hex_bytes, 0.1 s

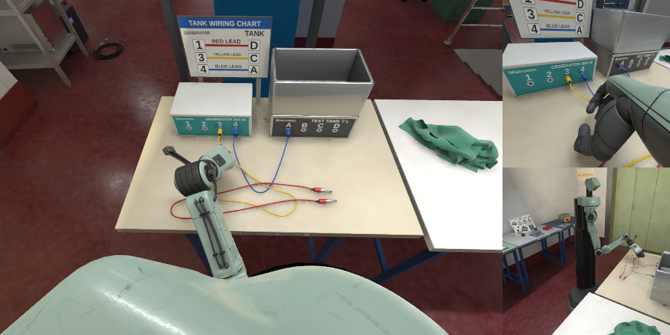R -140 666 481, -36 88 32, 68 1 73, 13, tips 22 34 128, 23 79 130, 8 52 89, -13 49 80. Base. Head 39 55. Camera 741, 0 81 58, 100 0 0

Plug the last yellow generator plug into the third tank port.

79E7317E889A8046E6E2F800800800800800800800800800800800800800800800800800
